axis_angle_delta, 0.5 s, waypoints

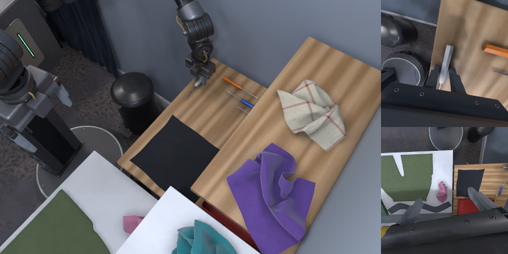R 438 -127 1277, 0 0 -100, 0 100 0, 110. L 533 415 813, 0 0 -100, 98 -19 0, 26. Base. Camera 858 -269 1842, -23 41 -88, 90 44 -3

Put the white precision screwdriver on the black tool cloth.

right position: 0.0 0.0 0.0
left position: 0.0 0.2 0.0; rotation: 0.71 -0.70 0.06 0.1; gripper: 2.3
base: 0.0 0.0 0.0
